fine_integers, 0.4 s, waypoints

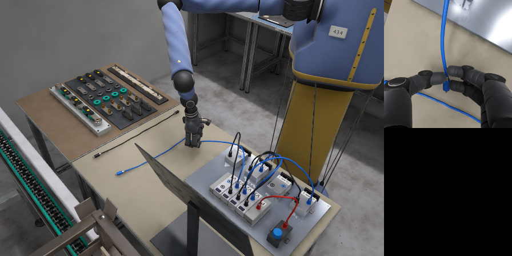R 454 -559 46, -9 14 -99, 99 -6 -9, 3, tips 0 -16 159, 15 7 160, -15 13 160. Base. Camera 1529 -247 1087, -73 -23 -65, -31 95 2
45415,-55861,4582,-21759,-20371,-482,275,0,-1557,15895,1517,662,16004,-1517,1275,15976,0,0,0

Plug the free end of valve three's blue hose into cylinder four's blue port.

46476,-51927,6741,-19818,-18262,-2277,0,0,-1170,15666,1517,348,15821,-1517,950,15866,0,-5,-7
